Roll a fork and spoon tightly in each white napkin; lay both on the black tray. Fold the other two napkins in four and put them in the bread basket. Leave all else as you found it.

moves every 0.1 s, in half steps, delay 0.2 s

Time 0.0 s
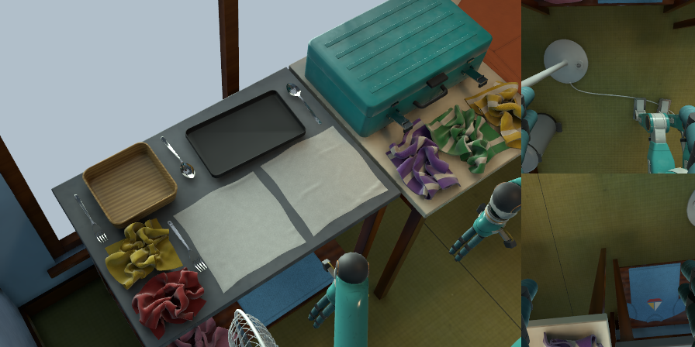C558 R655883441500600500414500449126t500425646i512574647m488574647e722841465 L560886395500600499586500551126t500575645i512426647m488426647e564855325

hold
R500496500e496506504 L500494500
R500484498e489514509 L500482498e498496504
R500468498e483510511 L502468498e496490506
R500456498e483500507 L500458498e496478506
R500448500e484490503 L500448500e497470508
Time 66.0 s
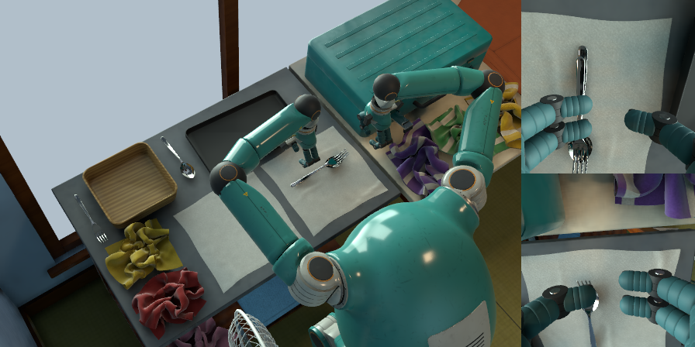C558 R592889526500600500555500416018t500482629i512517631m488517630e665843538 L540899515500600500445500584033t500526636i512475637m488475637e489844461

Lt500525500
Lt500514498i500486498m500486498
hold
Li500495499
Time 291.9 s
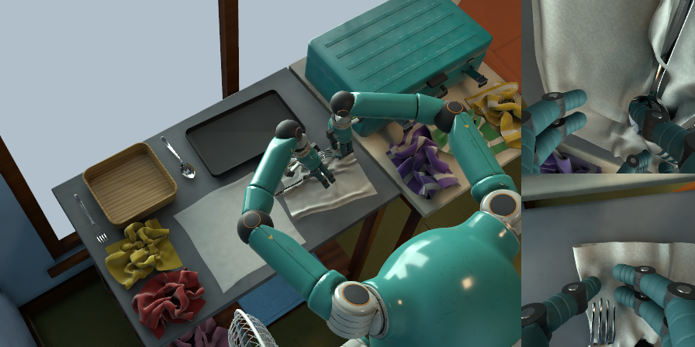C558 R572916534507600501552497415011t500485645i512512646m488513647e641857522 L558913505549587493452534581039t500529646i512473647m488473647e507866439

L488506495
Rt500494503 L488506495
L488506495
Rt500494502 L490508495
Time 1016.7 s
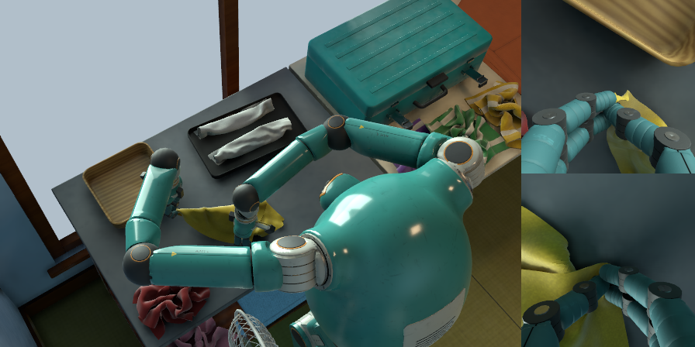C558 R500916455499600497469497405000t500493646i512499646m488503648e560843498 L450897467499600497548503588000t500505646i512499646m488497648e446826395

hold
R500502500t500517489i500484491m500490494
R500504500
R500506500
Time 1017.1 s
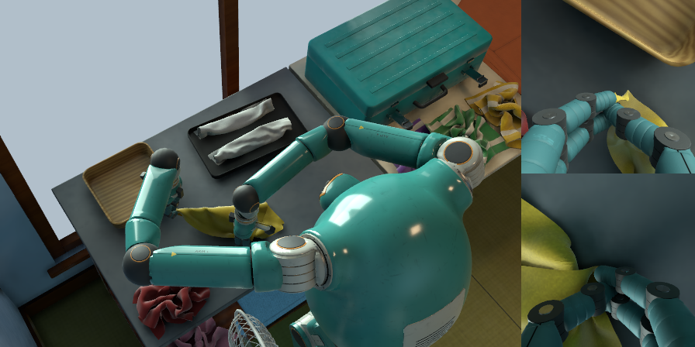C558 R500917454499600497469497405000t500502642i512496644m488491642e560844498 L450897467499600497548503588000t500505646i512499646m488497648e446826395

R500506500
hold
hold
hold
R500506502
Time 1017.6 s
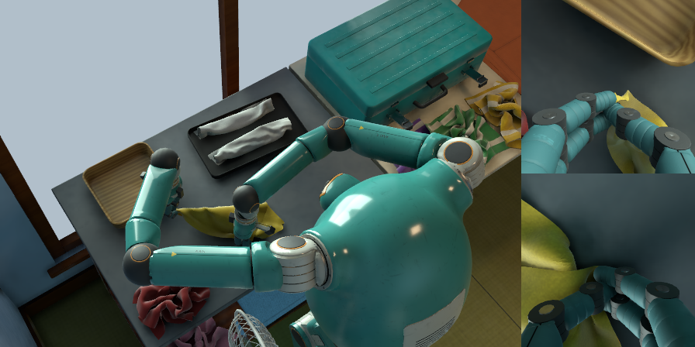C558 R500917454499600497469497405000t500502642i512496644m488491642e560844497 L450897467499600497548503588000t500505646i512499646m488497648e446826395

hold
hold
Rt500516490i500486492
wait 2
R502490502
R502478504
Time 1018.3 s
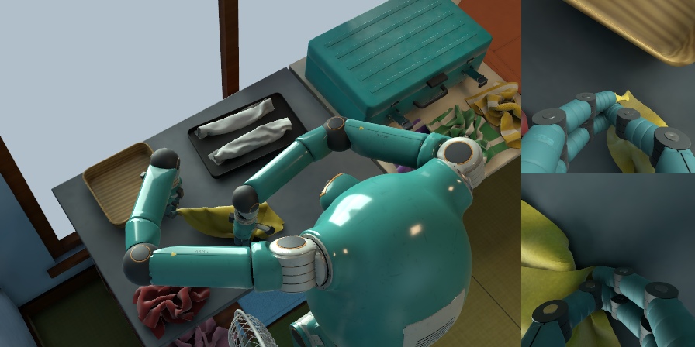C558 R500917454499600497469497405000t500504641i512495643m488491642e560844497 L450897467499600497548503588000t500505646i512499646m488497648e446826395

R504462506
R506452506m500489493
R507448509
R507450511
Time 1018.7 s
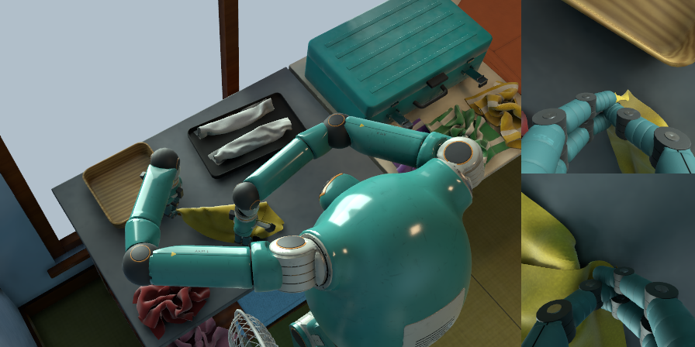C558 R501913455499600497469497405000t500505641i512495644m488492643e561842499 L450897467499600497548503588000t500505646i512499646m488497648e446826395

R505460512
R505472508t500490505i500509503m500512504
R504486504
Rt500490504i500508502
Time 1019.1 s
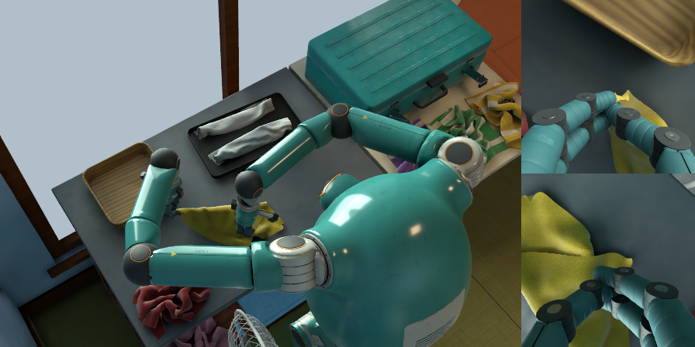C558 R502902457499600497469497405000t500505641i512495644m488492643e561837503 L450897467499600497548503588000t500505646i512499646m488497648e446826395

R500500500i500507502m500509503
Rt500490503m500509503
hold
Ri500508503m500510503
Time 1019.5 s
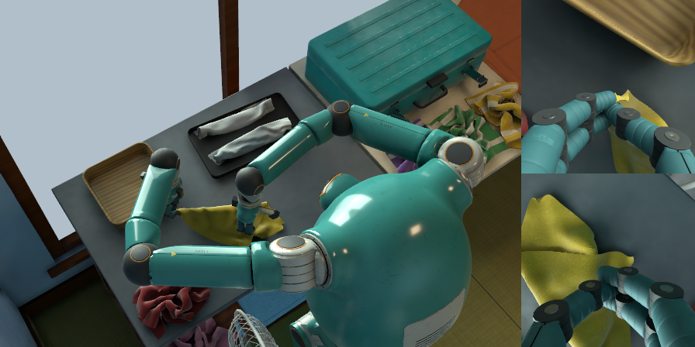C558 R502900458499600497469497405000t500504642i512498644m488496644e562836504 L450897467499600497548503588000t500505646i512499646m488497648e446826395

Rt500490504
hold
Rt500491503
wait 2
Rt500491503m500510505
hold
Rt500491503
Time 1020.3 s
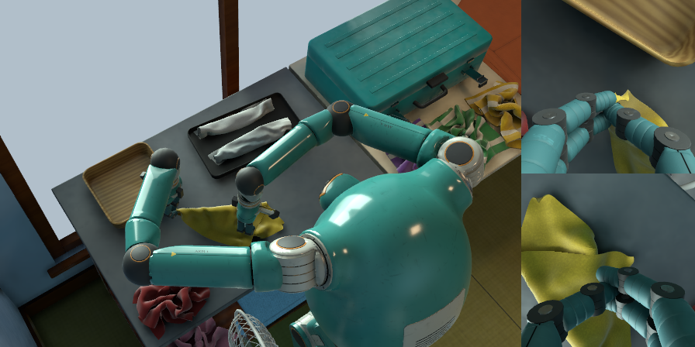C558 R502900458499600497469497405000t500502640i512498643m488494642e562836504 L450897467499600497548503588000t500505646i512499646m488497648e446826395

Rt500491502m500511505
Ri500509504
Rt500490503i500510505m500513506
R498504498t500483504i500518506m500520507
R496506496t500474504i500527506m500527507
R496510496t500469504i500526505m500533507
R498512496502500500500i500527505
R498512496t500486502i500512501
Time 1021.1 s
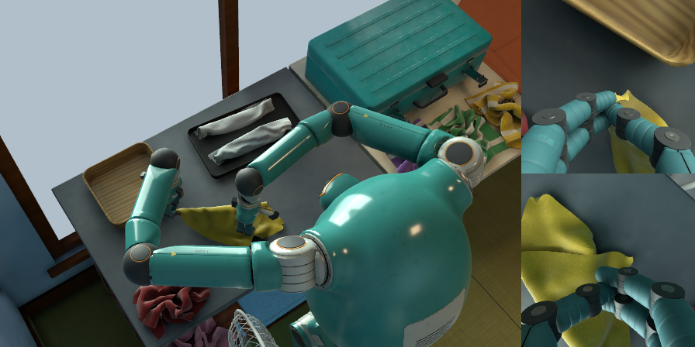C558 R502901457499600497469497405000t500499638i512501644m488493640e561836503 L450897467499600497548503588000t500505646i512499646m488497648e446826395

R496510496t500497501i500506500
R496510494t500501501i500501499m500501500
R496512494t500502501i500499499
R498512496t500502501
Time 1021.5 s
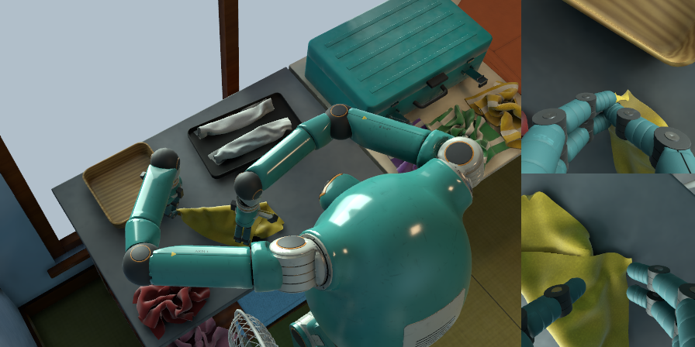C558 R502903456499600498469498405038t500471644i512526648m488525648e561837502 L450897467499600497548503588000t500505646i512499646m488497648e446826395

R498510496t500502500i500499499m500499499
R498508496t500502500i500499499m500499499
R498506498m500499499
Rt500501501i500499500m500499500
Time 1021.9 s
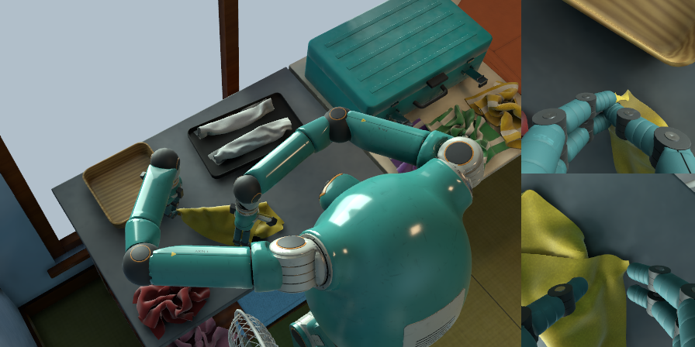C558 R501906455499600498469498405035t500473645i512525647m488525648e560839500 L450897467499600497548503588000t500505646i512499646m488497648e446826395

Rt500501501
hold
Ri500499500m500499500
Rt500501500
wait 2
R492506501500498502500i500499500m500499500
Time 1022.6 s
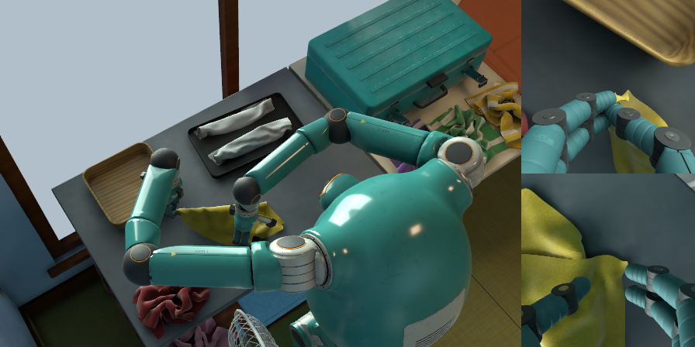C558 R501906455499600498469498405031t500476645i512523647m488523647e560839500 L450897467499600497548503588000t500505646i512499646m488497648e446826395

R484512503t500507498i500494498m500494498
R482518501498498500500t500503500i500496500m500496500
R482522501t500507498i500494498m500494498
R488528501500498500500t500514495i500488497m500488497
R496528500t500502500i500498500m500498500
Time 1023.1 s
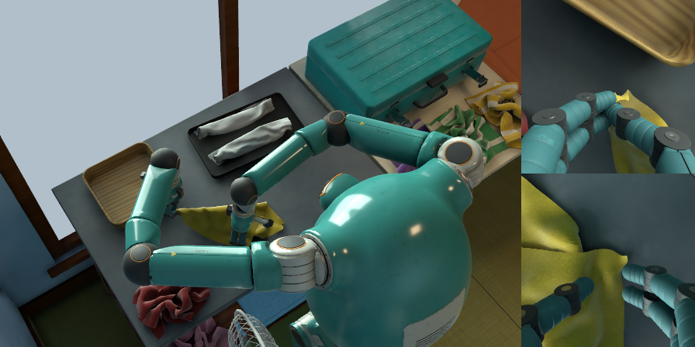C558 R498909455499600497471497404023t500480644i512520646m488520646e559840498 L450897467499600497548503588000t500505646i512499646m488497648e446826395

R500524500t500496502i500503501m500503501
R500518502m500507502
R500510500
Ri500502501
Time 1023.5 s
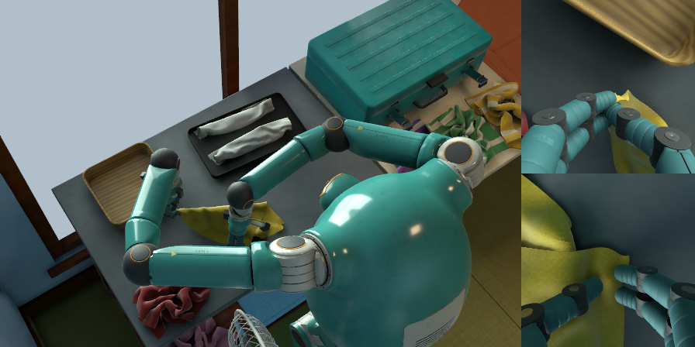C558 R497914455499600497472497404013t500485644i512515645m488515645e559843496 L450897467499600497548503588000t500505646i512499646m488497648e446826395

hold
R500500500
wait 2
R500502500
R500504500
R500506500
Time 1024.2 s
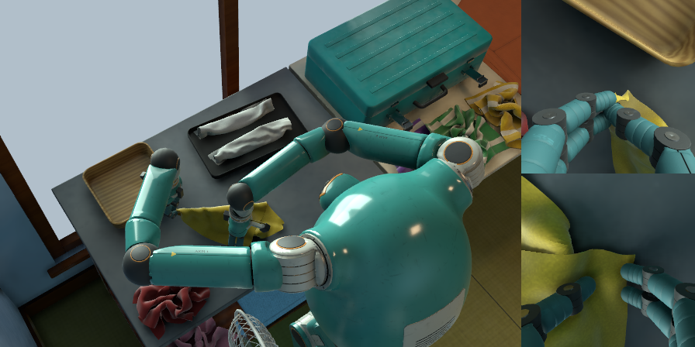C558 R497916455499600497472497404022t500480645i512519647m488519646e559844495 L450897467499600497548503588000t500505646i512499646m488497648e446826395

R500506500
R500508500
Rt500499501
hold
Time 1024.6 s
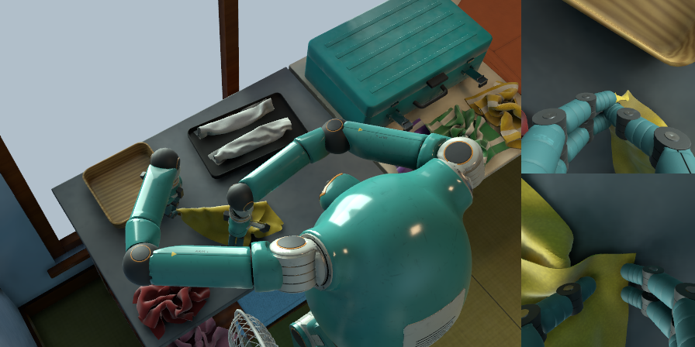C558 R497916455499600497472497404022t500480645i512520647m488519646e559844495 L450897467499600497548503588000t500505646i512499646m488497648e446826395

hold
R500506498t500504501i500495500m500496501
Rm500496500
R500504498t500504500i500495500m500495500
Rt500506500i500494500m500494500
Rt500506500i500495500m500495500
Ri500494500m500495500
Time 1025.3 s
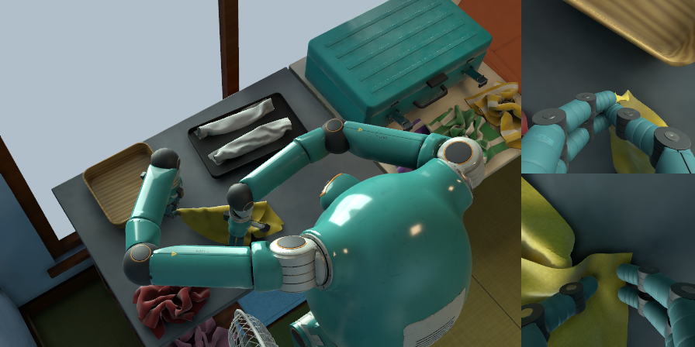C558 R497916456499600498471498404016t500482646i512515647m488516647e559844495 L450897467499600497548503588000t500505646i512499646m488497648e446826395

Rt500506500i500494500m500494500
Rt500506500i500494500m500494500
Rt500506500i500494500m500494500
Rt500506499i500494499m500494499
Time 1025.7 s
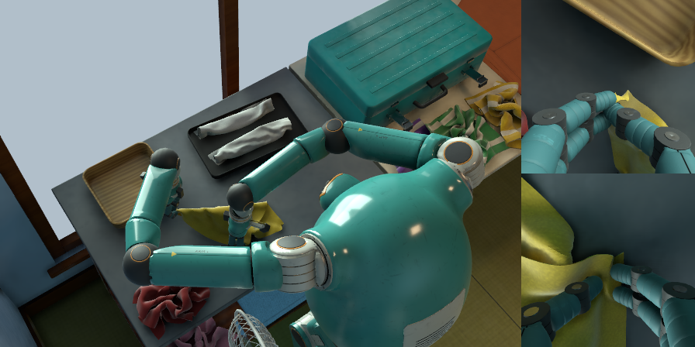C558 R497916456499600498471497404006t500487646i512510647m488511647e559844495 L450897467499600497548503588000t500505646i512499646m488497648e446826395

Rt500506499i500494499m500494499
Rt500507499i500494499m500494499
Rt500507497i500494497m500496498
R500504498t500518491i500486493m500489494
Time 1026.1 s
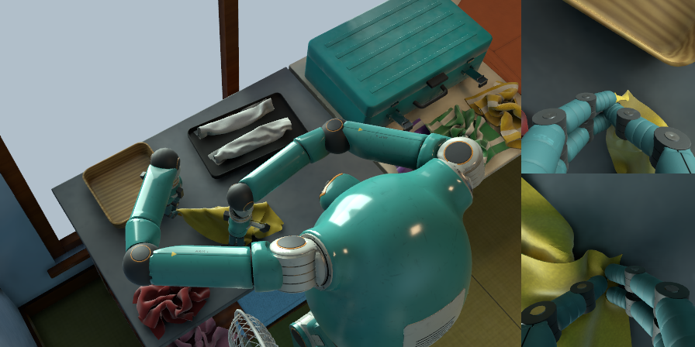C558 R497916455499600498472497404000t500491646i512505647m488505647e559844495 L450897467499600497548503588000t500505646i512499646m488497648e446826395

Rt500527484i500479488m500482490
R500504500t500526484i500479489m500482491
hold
R500504500t500520487m500484491
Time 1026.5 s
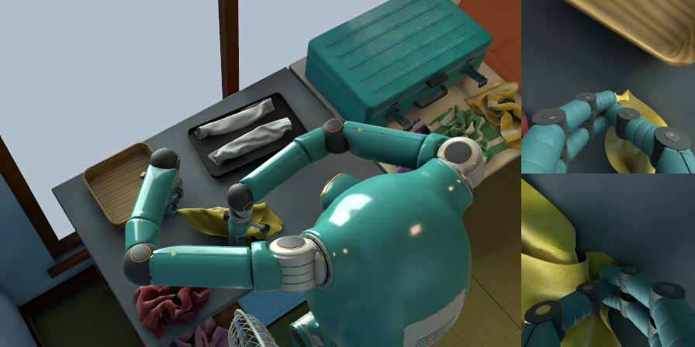C558 R497916455499600497472497404000t500498644i512500645m488500645e559844495 L450897467499600497548503588000t500505646i512499646m488497648e446826395

R500506500
R500506500
R500506500
Rm500486492
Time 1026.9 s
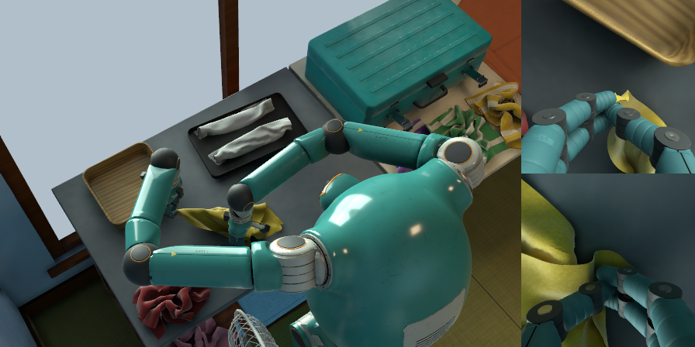C558 R497917455499600497472497404000t500499643i512498645m488498644e559844495 L450897467499600497548503588000t500505646i512499646m488497648e446826395

hold
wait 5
R500494500
R500488502
R500480502
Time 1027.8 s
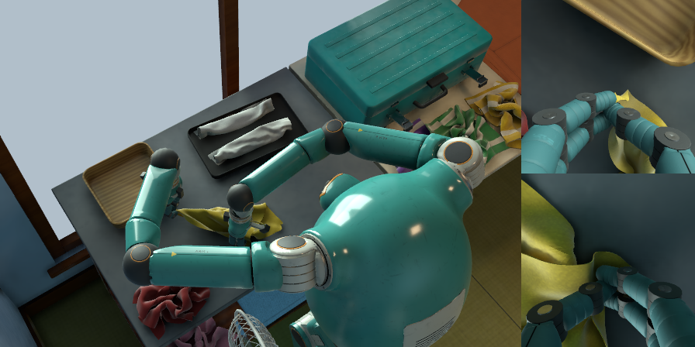C558 R497917455499600497472497404000t500499643i512498645m488498644e559844495 L450897467499600497548503588000t500505646i512499646m488497648e446826395

R502474502500502500500
R506472504
R508472507
R508478507
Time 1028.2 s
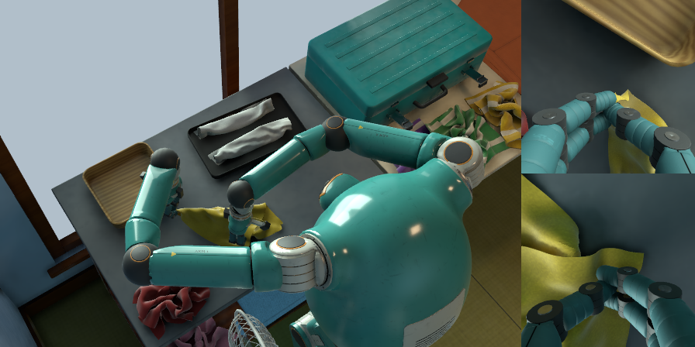C558 R497912456499600497471497404000t500499643i512498645m488498644e559842496 L450897467499600497548503588000t500505646i512499646m488497648e446826395

R506484506t500498501i500504501m500504502
R504492504
hold
Rt500503499i500498499m500499500
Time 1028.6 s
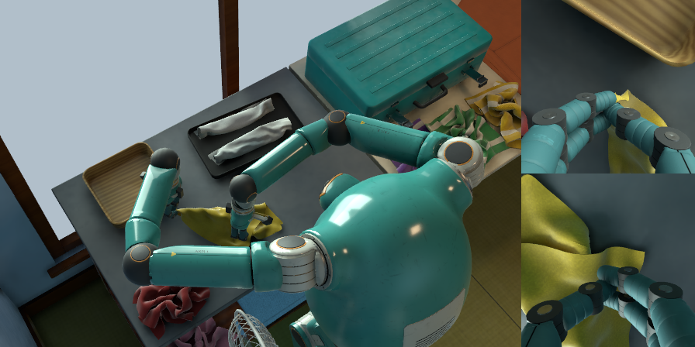C558 R498908457499600497471497404000t500498644i512500646m488499645e560840499 L450897467499600497548503588000t500505646i512499646m488497648e446826395

Rt500501499i500499499m500500499
Rt500498500i500501500m500503500
Rt500496501i500503501m500504501
Rt500497501i500502501
Rt500498500m500503501
Rm500503501
hold
Rt500496501i500503501m500505502
R500502498t500488502i500512502m500513503
R498502496t500478502i500521502m500523503
R498502496498500500500t500475501i500523501m500524502
R498502496t500484500i500516500m500517500
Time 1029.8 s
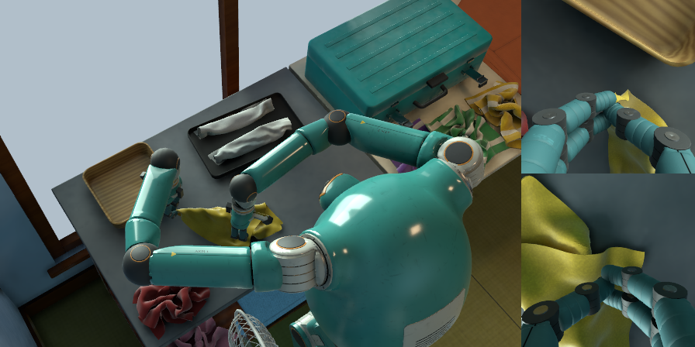C558 R498908457499600497471497404000t500496643i512503646m488502645e560840499 L450897467499600497548503588000t500505646i512499646m488497648e446826395

R498504498t500493500i500508500m500508500
R498504496i500503500m500503500
R498504496498498500500t500501501
R498502496i500499500m500499500
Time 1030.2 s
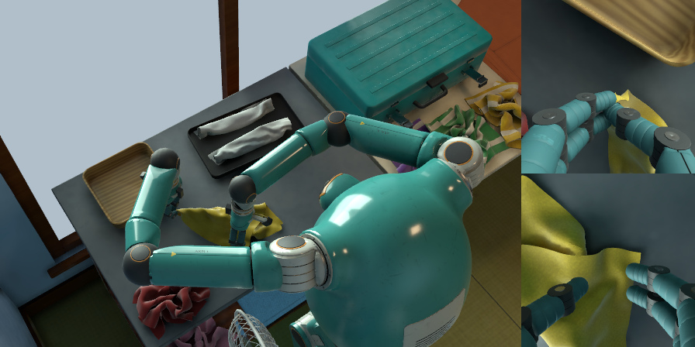C558 R498908456499600496471496404035t500473645i512525647m488526647e560841499 L450897467499600497548503588000t500505646i512499646m488497648e446826395

R498502496
R498502496t500501500
R498502498
R498502498
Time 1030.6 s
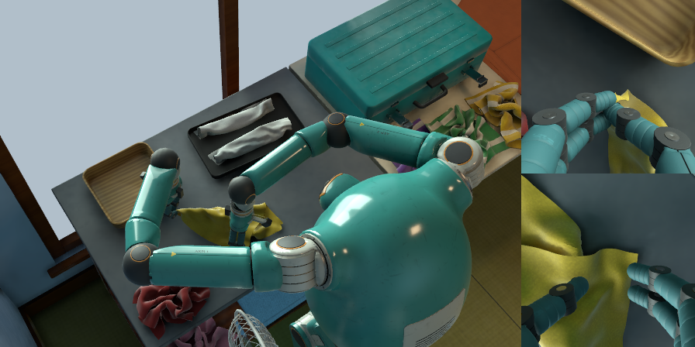C558 R498909455499600495472495404035t500474645i512525647m488525647e560841498 L450897467499600497548503588000t500505646i512499646m488497648e446826395

Rt500501500m500499499
hold
hold
R500500500498500500500
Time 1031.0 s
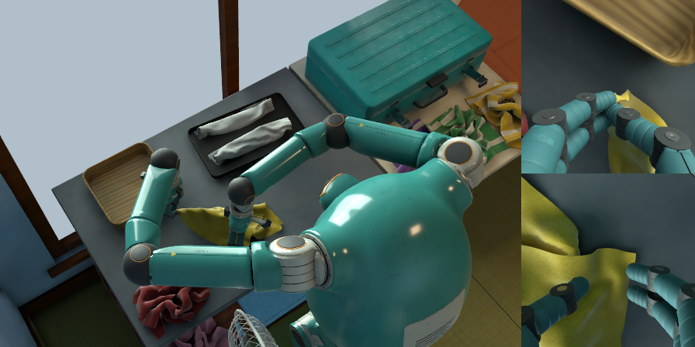C558 R497909455499600495472495404033t500474645i512525647m488524646e559841497 L450897467499600497548503588000t500505646i512499646m488497648e446826395

hold
hold
R500508496502510500500t500501500i500497499
R500516494502520500500t500506498i500494498m500496499
R500520494502520500500t500502499i500497499m500499500
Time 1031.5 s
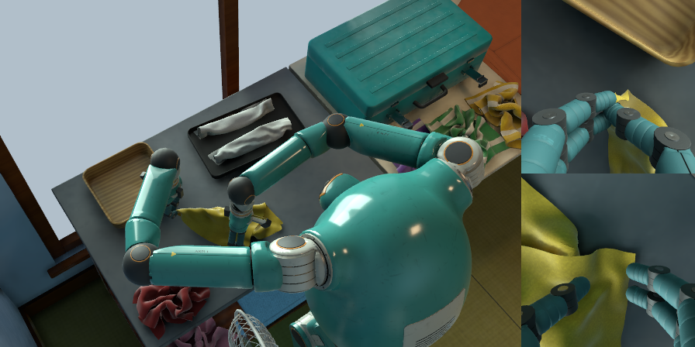C558 R497909455499600494472494404032t500475645i512525647m488524646e559841497 L450897467499600497548503588000t500505646i512499646m488497648e446826395

R498520496502516500500t500507498i500495499m500495499
R498520498t500498501i500502501m500500501
R500520500
R500512500
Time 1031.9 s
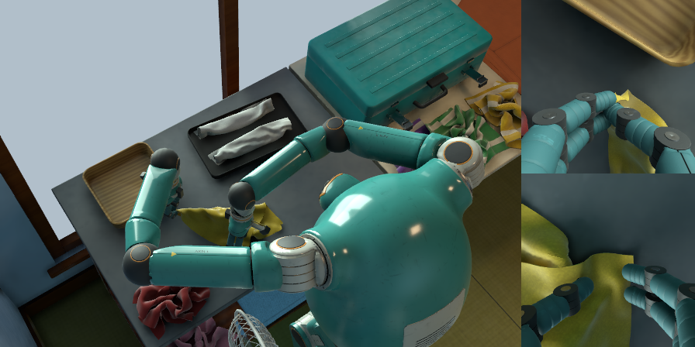C558 R497913453498600496459496409026t500478644i512520646m488522646e559844496 L450897467499600497548503588000t500505646i512499646m488497648e446826395

hold
hold
R500500500500502500500
hold
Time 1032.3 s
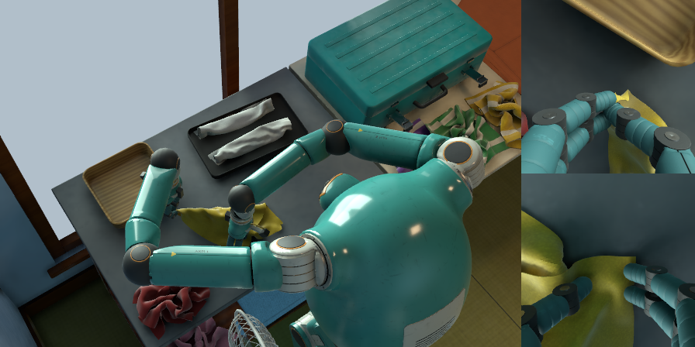C558 R497916453498600496458496409028t500477645i512522647m488522647e559845495 L450897467499600497548503588000t500505646i512499646m488497648e446826395

R500502500
R500504500
R500506500
R500506500
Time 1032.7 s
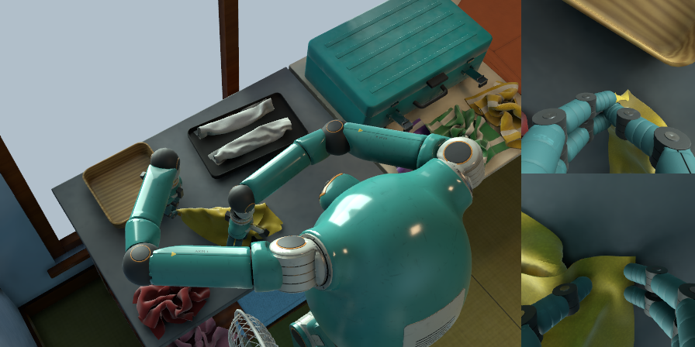C558 R497916453498600496458496410028t500477645i512522647m488522647e559845495 L450897467499600497548503588000t500505646i512499646m488497648e446826395

R500506500
hold
R500506500
Rt500499501
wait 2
Rt500503501i500495500m500495500
Rt500504501
Ri500495500m500495500
